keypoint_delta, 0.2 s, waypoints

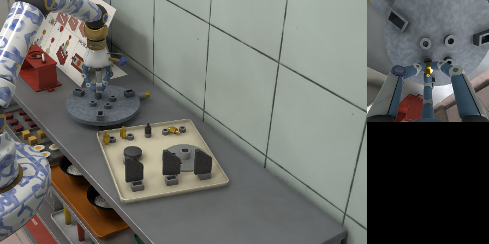R -241 968 1751, 0 100 0, -75 0 -66, 12, tips 0 -13 146, 13 7 146, -13 7 146. Base. Camera 1040, 2 53 85, 100 -4 0

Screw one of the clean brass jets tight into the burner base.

R500499499494501486505501515t500519489i476486482m524487484 B500500500
